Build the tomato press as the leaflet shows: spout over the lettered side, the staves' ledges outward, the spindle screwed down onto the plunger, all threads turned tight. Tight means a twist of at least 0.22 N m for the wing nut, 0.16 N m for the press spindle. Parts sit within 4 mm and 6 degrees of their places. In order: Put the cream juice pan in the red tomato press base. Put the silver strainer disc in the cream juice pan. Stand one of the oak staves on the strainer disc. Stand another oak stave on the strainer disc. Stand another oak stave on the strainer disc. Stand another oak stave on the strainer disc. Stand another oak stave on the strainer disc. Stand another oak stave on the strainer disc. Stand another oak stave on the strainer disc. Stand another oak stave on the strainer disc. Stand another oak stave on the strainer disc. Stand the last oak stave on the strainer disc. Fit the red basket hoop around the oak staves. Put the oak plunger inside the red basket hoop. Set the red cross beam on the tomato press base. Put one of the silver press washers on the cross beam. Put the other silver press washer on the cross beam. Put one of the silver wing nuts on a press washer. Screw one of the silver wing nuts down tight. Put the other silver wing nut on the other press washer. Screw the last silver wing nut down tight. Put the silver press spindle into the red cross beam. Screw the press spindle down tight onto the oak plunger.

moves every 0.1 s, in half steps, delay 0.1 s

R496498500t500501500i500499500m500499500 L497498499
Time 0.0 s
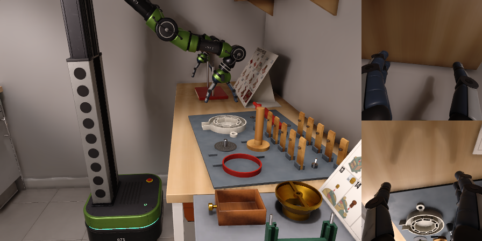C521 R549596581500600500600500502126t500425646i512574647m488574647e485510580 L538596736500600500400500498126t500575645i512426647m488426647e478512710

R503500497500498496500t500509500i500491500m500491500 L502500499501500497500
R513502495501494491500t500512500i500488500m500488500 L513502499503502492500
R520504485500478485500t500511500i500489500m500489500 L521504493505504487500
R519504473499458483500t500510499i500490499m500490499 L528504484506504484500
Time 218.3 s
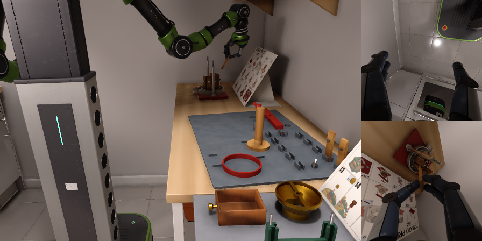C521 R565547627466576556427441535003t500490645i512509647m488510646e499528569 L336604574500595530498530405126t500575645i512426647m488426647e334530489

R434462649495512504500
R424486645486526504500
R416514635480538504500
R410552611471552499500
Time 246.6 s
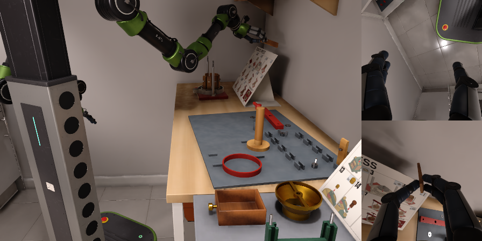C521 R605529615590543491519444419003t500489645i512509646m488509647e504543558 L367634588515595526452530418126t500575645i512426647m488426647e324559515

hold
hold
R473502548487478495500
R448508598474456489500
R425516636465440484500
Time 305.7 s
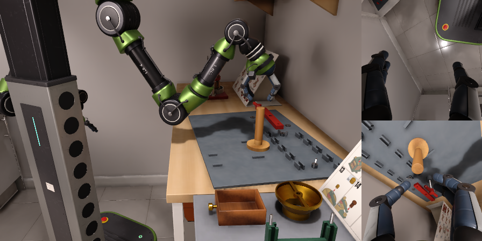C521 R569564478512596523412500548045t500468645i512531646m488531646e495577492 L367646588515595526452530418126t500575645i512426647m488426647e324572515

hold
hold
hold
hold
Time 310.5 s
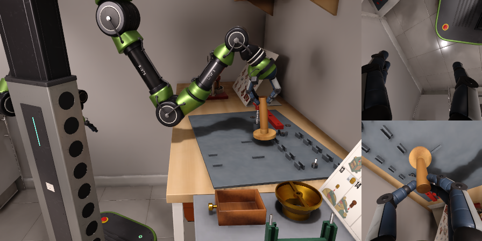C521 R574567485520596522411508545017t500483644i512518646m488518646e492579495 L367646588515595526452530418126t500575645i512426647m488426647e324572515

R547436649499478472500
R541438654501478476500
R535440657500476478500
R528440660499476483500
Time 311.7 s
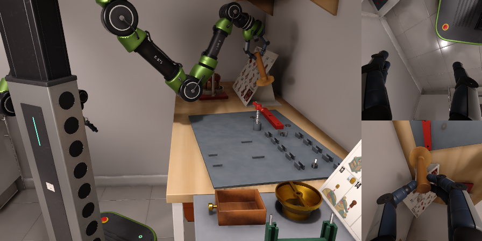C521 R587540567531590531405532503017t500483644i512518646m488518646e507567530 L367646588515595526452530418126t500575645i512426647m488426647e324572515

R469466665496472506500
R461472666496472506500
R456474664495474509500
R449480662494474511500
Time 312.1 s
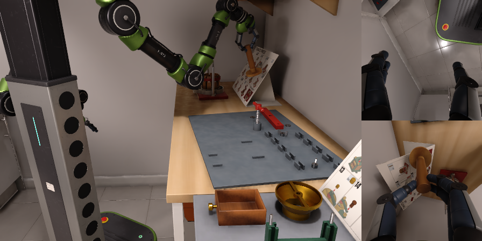C521 R582535596522592533405527487017t500483644i512518646m488518646e509558546 L367646588515595526452530418126t500575645i512426647m488426647e324572515

R441482659494474511500
R433488656493472514500
R426494655493472514500
R418500651492474516500
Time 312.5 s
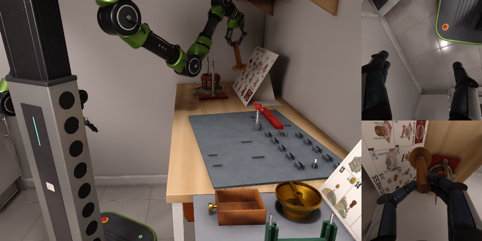C521 R570533628508595530407518469017t500483644i512518646m488518646e507546564 L367646588515595526452530418126t500575645i512426647m488426647e324572515

R411506646491474519500
R404514638491474519500
R404522627491476521500
R411534604492480518500
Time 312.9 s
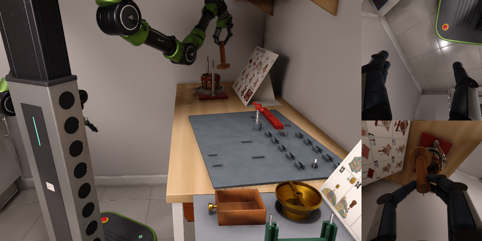C521 R554535652492597524411504454017t500483644i512518646m488518646e501535577 L367646588515595526452530418126t500575645i512426647m488426647e324572515

R428542578494484516500
R454544545
R476536521
hold
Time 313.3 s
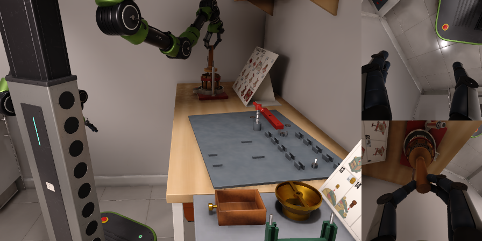C521 R545543663484597520415497448017t500483644i512518646m488518646e497532581 L367646588515595526452530418126t500575645i512426647m488426647e324572515

R497508499
R499500498
hold
hold
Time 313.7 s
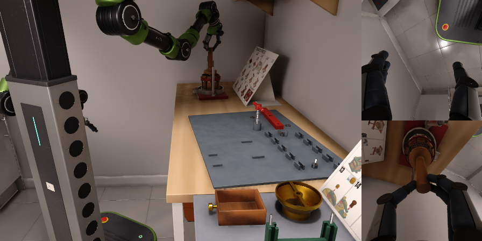C521 R544544663484597521415497448017t500483644i512518646m488518646e497533581 L367646588515595526452530418126t500575645i512426647m488426647e324572515

hold
Rt500526487i500475489m500474488
R498498496
R500496494
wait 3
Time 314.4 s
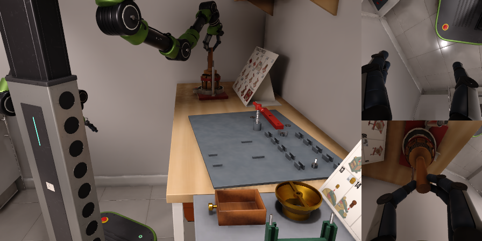C521 R545544663484597521415497448017t500483644i512518646m488518646e497534581 L367646588515595526452530418126t500575645i512426647m488426647e324572515

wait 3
R497504499498500501500
R497512499496500500500
R498530501
R498548501496498500500
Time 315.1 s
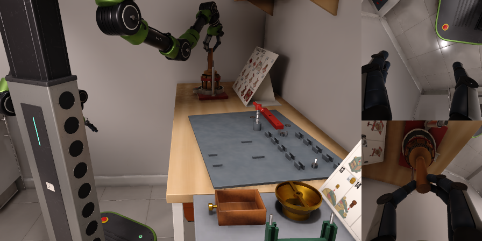C521 R545545663484597519415496448017t500483644i512518646m488518646e497534581 L367646588515595526452530418126t500575645i512426647m488426647e324572515

R499566498
R499574498
R499574498
R498566496
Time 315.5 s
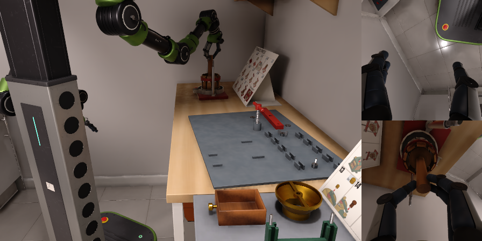C521 R545557663483597517415495447017t500483644i512518646m488518646e496538579 L367646588515595526452530418126t500575645i512426647m488426647e324572515

R497554497
R497542497
R497536497
R499530498 L499500498
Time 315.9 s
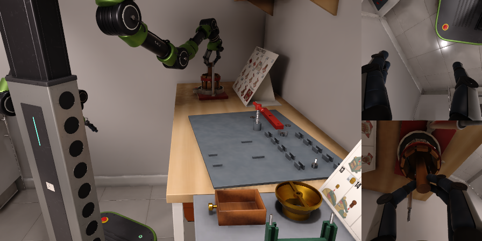C521 R545567663484597518415495447017t500483644i512518646m488518646e494543577 L367646588515595526452530418126t500575645i512426647m488426647e324572515

R499522498
R499514498
hold
R499502498
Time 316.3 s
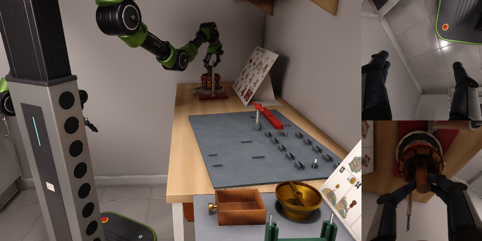C521 R545571663484597518415495447017t500483644i512518646m488518646e493545576 L367646588515595526452530418126t500575645i512426647m488426647e324572515

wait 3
Rt500520491i500481492m500480491
Rt500507498i500493498m500493498
Rt500499500i500501500m500501500
Rt500498500i500502500m500502500
Rt500497500i500503500m500503500
Rt500496500i500504500m500503500
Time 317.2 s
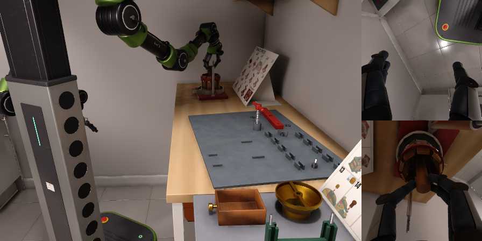C521 R545571663484597518415495447023t500480644i512520646m488521647e494545576 L367646588515595526452530418126t500575645i512426647m488426647e324572515

Rt500487501i500512500m500512500
hold
R497498497i500508500m500508500
hold
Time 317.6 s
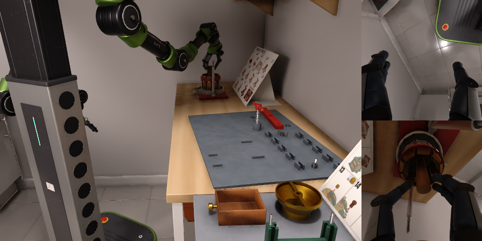C521 R545571663484597518415495447044t500469645i512530646m488530647e494545576 L367646588515595526452530418126t500575645i512426647m488426647e324572515

R497496499
R499486498
R503474497
R517458484499504498500
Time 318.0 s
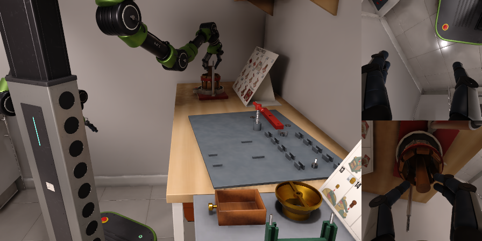C521 R545569663484597518415495447047t500468645i512532646m488532647e494544576 L367646588515595526452530418126t500575645i512426647m488426647e324572515

R537450465499506498500
R566452435499510498500
R592462409500514500500
R608474385500516500500
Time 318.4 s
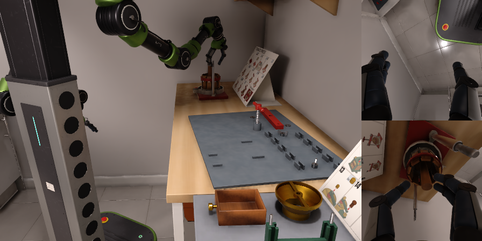C521 R552562656485597518413496451047t500468645i512532646m488532647e497543575 L367646588515595526452530418126t500575645i512426647m488426647e324572515

R613484372500518500500
R610492363499518498500
R604498359499518498500
R595506354499518498500
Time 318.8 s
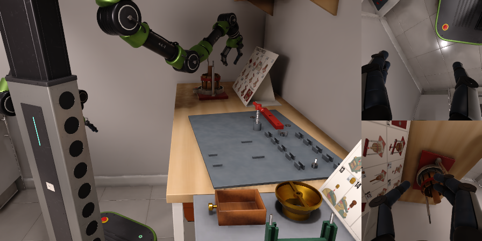C521 R572560635487597519408496460047t500468645i512532646m488532647e506545566 L367646588515595526452530418126t500575645i512426647m488426647e324572515

R587512351499520498500
R579524348499520498500
R572534346499520498500
R563544346497518499500
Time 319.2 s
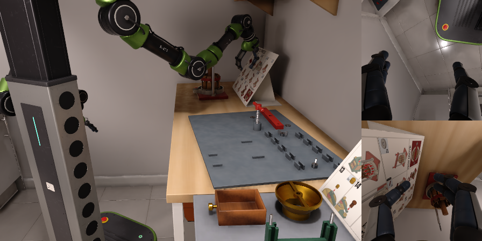C521 R589564606491597521404497472047t500468645i512532646m488532647e513552549 L367646588515595526452530418126t500575645i512426647m488426647e324572515

R554552345497518499500
R545560344498518496500
R537568346498518496500
R529576347498518496500
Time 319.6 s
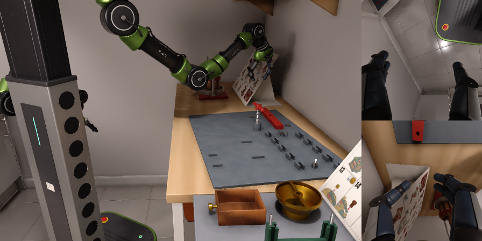C521 R597573582494598521402498482047t500468645i512532646m488532647e514558539 L367646588515595526452530418126t500575645i512426647m488426647e324572515

R522580350499518498500
R514582353499518498500
R508578364499516498500
R502562391497514499500
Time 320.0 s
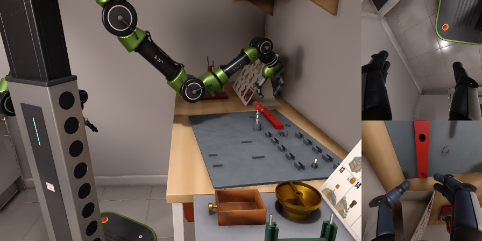C521 R601588554498598521400499493047t500468645i512532646m488532647e508568523 L367646588515595526452530418126t500575645i512426647m488426647e324572515

R500544422497510499500
R497524456
hold
hold
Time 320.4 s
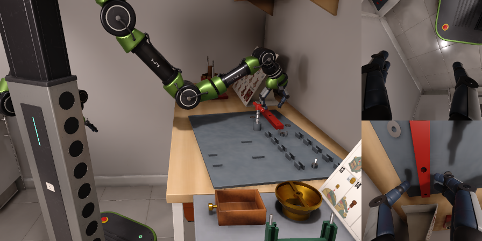C521 R602594543499598520400499498047t500468645i512532646m488532647e505571519 L367646588515595526452530418126t500575645i512426647m488426647e324572515

hold
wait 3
R496496502
hold
R496496502
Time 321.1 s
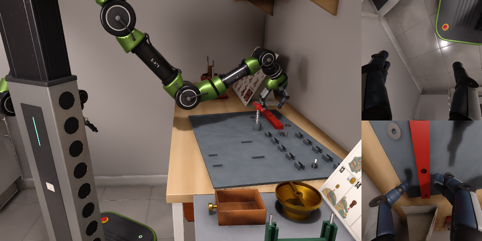C521 R601595543499598520400499498047t500468645i512532646m488532647e505571518 L367646588515595526452530418126t500575645i512426647m488426647e324572515

hold
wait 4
R495506498
R494516496502500499500
R491530493
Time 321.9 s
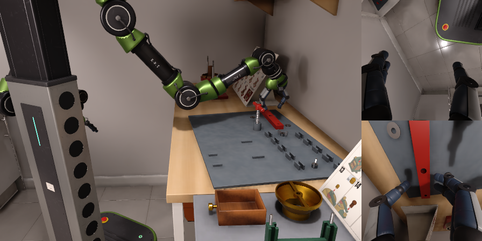C521 R601596543499598520400499498047t500468645i512532646m488532647e505572518 L367646588515595526452530418126t500575645i512426647m488426647e324572515

R490540491
R491544493501500497500
R491542495
R495530498
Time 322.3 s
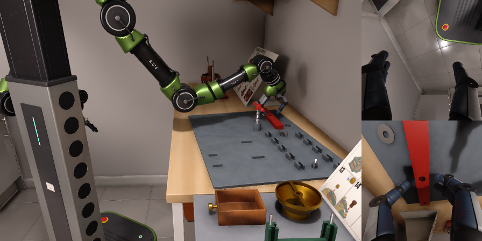C521 R600602542499598521400500498047t500468645i512532646m488532647e502574517 L367646588515595526452530418126t500575645i512426647m488426647e324572515

R497518499
R497508499
hold
hold
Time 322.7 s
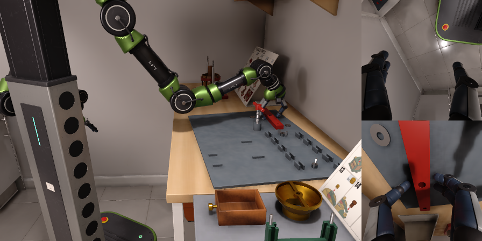C521 R600606542500598521400500498047t500468645i512532646m488532647e500575517 L367646588515595526452530418126t500575645i512426647m488426647e324572515

Rt500504500i500497501m500496500
Ri500496501m500495500
Rt500505500m500495500
Rt500505500i500495500m500495500
Rt500505500i500494500m500495500
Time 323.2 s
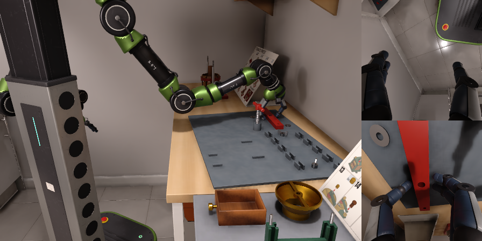C521 R600605542500598521400500498039t500472645i512530647m488527647e500575517 L367646588515595526452530418126t500575645i512426647m488426647e324572515

Rt500504500m500495500
Rt500504500i500495500m500495500
Rt500499500i500495500m500495500
Rt500499500i500495500m500499500
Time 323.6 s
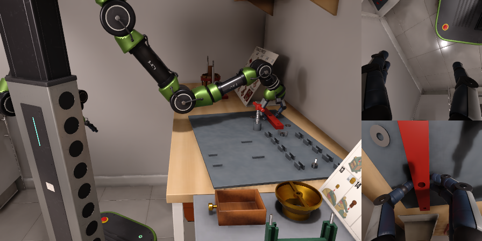C521 R600605542500598521400500498032t500476645i512526647m488523647e500575517 L367646588515595526452530418126t500575645i512426647m488426647e324572515

Ri500495500
Ri500495500
Ri500495500
Rt500501500i500499500m500499500
Rt500513496i500490497m500490497
Rt500524490i500481493m500480493
Rt500531485i500474489m500474489
